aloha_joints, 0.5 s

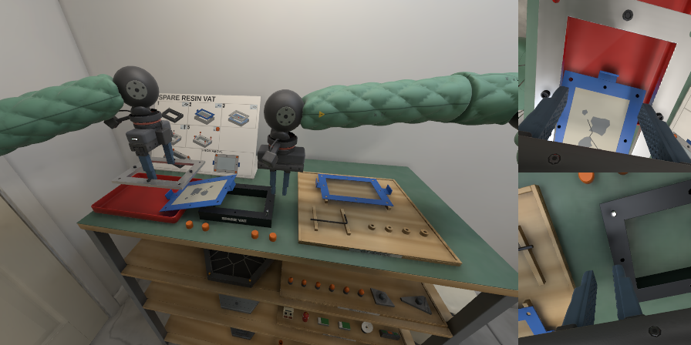R joints 116 46 -100 129 -71 85 -82, 558 -118 75, 0 0 -100, 29 96 0, 20. L joints 98 52 -78 118 103 -103 -38, 649 205 116, 0 0 -100, 96 -28 0, 79. Torso joints 456. Base. Camera 151 -11 379, 85 -11 -51, -13 -99 0
[1.712, 0.899, -1.363, 2.065, 1.795, -1.800, -0.656, 0.72, 2.023, 0.800, -1.753, 2.258, -1.244, 1.491, -1.429, 0.18, 0.456, 0.000, 0.000, 0.000]

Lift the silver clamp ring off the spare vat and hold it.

[1.690, 1.051, -1.352, 1.981, 1.748, -1.836, -0.895, 1.00, 2.021, 0.801, -1.754, 2.258, -1.247, 1.489, -1.431, 0.18, 0.457, 0.000, 0.000, 0.000]
